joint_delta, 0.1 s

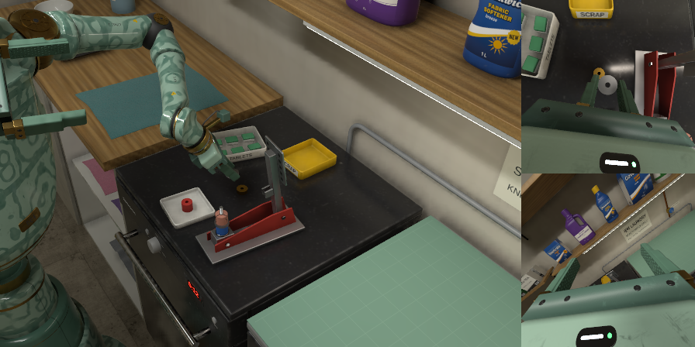R joints 83 47 -31 133 -136 77 41, 426 -109 608, 73 68 -8, 62 -70 -37, 110. L joints 65 65 -91 119 60 -97 -45, 440 375 99, 44 38 -82, 64 -77 -1, 33. Torso joints 412. Base. Camera 878 -618 973, -26 73 -63, 94 35 1

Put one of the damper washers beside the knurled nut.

R497501500501499499500500 L471479468445448536541467 T501 B500500500
